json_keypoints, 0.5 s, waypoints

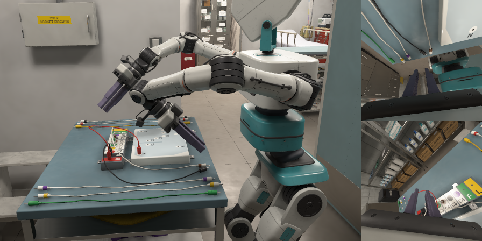R 685 -56 178, 70 23 -68, -47 -57 -68, 23. L 356 198 102, -70 10 -71, -15 -99 0, 23. Base. Camera 530 1158 523, -11 -94 -32, -99 12 -2
{"right": {"points": [600.8, -83.9, 259.3, 694.6, -43.6, 192.8, 674.6, -68.0, 163.7]}, "left": {"points": [439.9, 185.9, 186.7, 352.7, 177.2, 102.0, 359.2, 219.6, 101.9]}, "base": [0.0, 0.0, 0.000]}

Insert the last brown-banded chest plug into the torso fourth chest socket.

{"right": {"points": [641.8, -181.2, 236.2, 747.5, -165.5, 177.6, 719.9, -156.5, 146.0]}, "left": {"points": [440.1, 141.5, 127.5, 348.4, 131.9, 47.7, 354.1, 174.4, 47.5]}, "base": [-0.1, 0.0, 0.000]}
